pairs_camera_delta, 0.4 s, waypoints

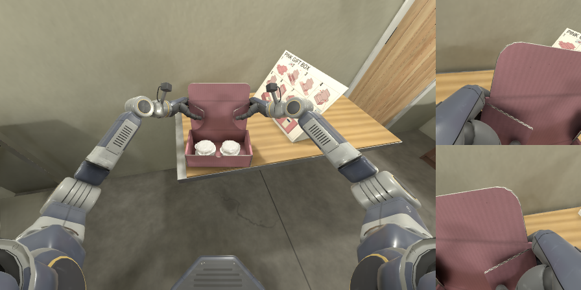R 83 -125 674, -78 41 47, 1 -75 66, 23, tips 15 30 123, 20 67 125, 4 69 125, -12 66 122, -28 68 109. L -76 -126 675, 78 41 46, -1 75 -66, 24, tips 14 -30 123, 21 -68 124, 5 -69 125, -12 -66 122, -28 -68 109. Base. Head 0 49. Camera 1366, 0 -66 -75

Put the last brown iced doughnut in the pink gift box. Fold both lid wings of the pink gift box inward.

R: position x=-3 y=-2 z=+2 rotation rx=+0.0 ry=+0.0 rz=-0.1 grip=-5 thumb thumb_x=+1 thumb_y=+3 thumb_z=-1 index index_x=+0 index_y=-2 index_z=-1 middle middle_x=+0 middle_y=-1 middle_z=+0 ring ring_x=+0 ring_y=-2 ring_z=+0 little little_x=+0 little_y=-2 little_z=+0 | L: position x=+3 y=-2 z=+2 rotation rx=+0.0 ry=+0.0 rz=+0.1 grip=-5 thumb thumb_x=+1 thumb_y=-3 thumb_z=+0 index index_x=+0 index_y=+2 index_z=-1 middle middle_x=+0 middle_y=+2 middle_z=+0 ring ring_x=+0 ring_y=+2 ring_z=+0 little little_x=+0 little_y=+2 little_z=+0 | base forward=+0 left=+0 turn_left=+0.0
